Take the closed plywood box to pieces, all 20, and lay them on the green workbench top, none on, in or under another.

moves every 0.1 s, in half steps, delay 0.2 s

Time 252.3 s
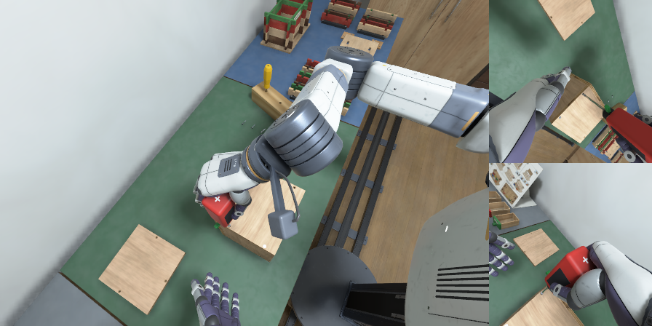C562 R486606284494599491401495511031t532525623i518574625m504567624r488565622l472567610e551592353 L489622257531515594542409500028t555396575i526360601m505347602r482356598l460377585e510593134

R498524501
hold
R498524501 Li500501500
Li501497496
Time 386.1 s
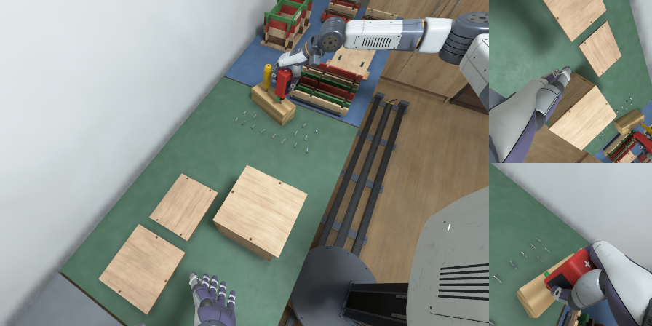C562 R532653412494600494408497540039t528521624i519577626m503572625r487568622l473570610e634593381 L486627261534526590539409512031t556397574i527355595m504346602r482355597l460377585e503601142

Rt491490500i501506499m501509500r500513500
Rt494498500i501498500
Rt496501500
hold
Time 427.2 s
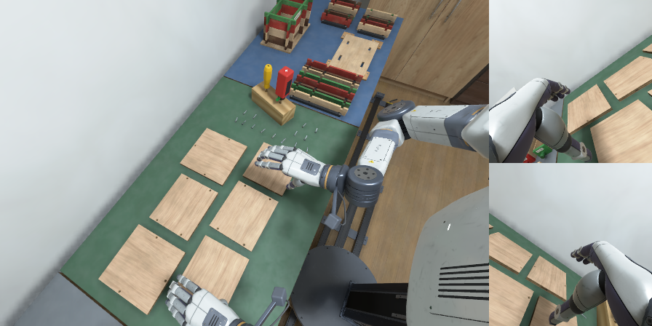C562 R516643320451583528428444540096t515488623i521605624m504606626r487607621l472605602e611639358 L468656246458588523576548456096t515512623i521394624m504393625r487393621l472396602e533636145

Rl500501500
hold
R500500500
hold
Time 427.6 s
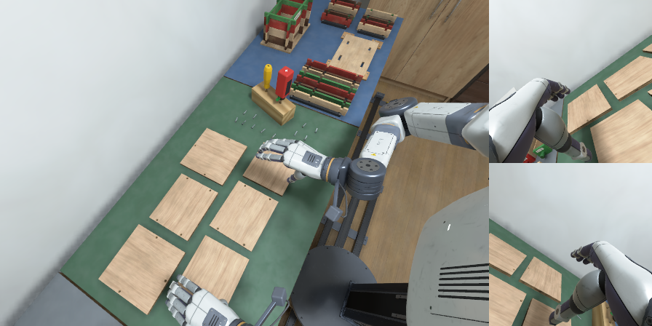C562 R516642321451583528428444541096t515488623i521605624m504606626r487607621l472604602e611639358 L468656245458588523576548456096t515512623i521394624m504393625r487393621l472396602e533636145

hold
hold
hold
hold
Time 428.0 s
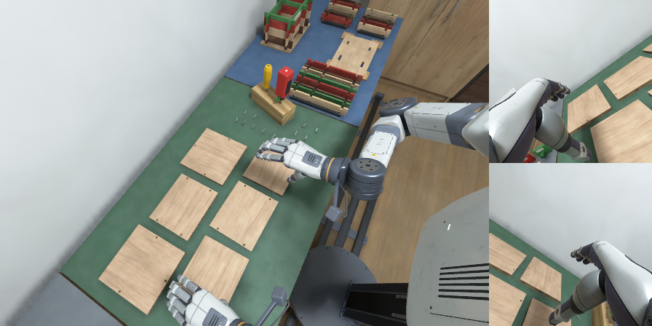C562 R516642321451583528428444541096t515488623i521605624m504606626r487607621l472605602e611639358 L468656246458588523576548456096t515512623i521394624m504393625r487393621l472396602e533636145

hold
hold
hold
hold
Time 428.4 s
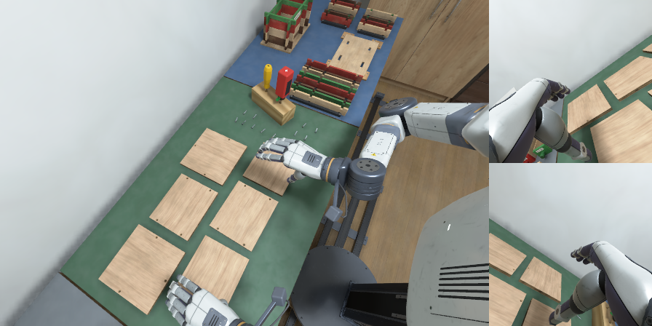C562 R516642321451583528428444541096t515488623i521605624m504606626r487607621l472605602e611639358 L468656246458588523576548456096t515512623i521394624m504393625r487393621l472396602e533636145

done
